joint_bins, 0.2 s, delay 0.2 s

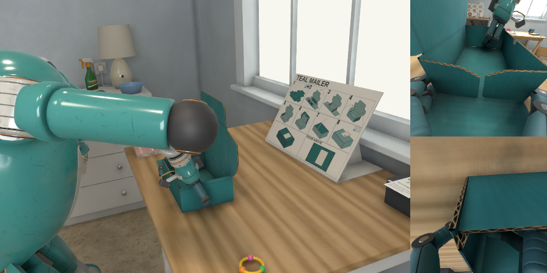R joints 91 56 -92 125 47 -73 11, 444 -128 19, 38 1 -92, 2 100 2, 19, tips 0 -18 128, 12 20 130, -12 17 129. L joints 44 52 -40 91 124 -51 7, 460 86 23, 2 -92 -38, -100 -3 1, 126, tips 0 89 136, 12 -82 139, -12 -80 142. Torso joints 434. Base. Camera 179 -933 524, 31 89 -34, 93 -35 -7

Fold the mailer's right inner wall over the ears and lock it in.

127 129 128 128 127 129 127 2 128 129 128 128 127 128 128 128 128 129 128 127 127 128 127 130 255 128 123 130 128 133 129 128 132 129 128 128 128 128
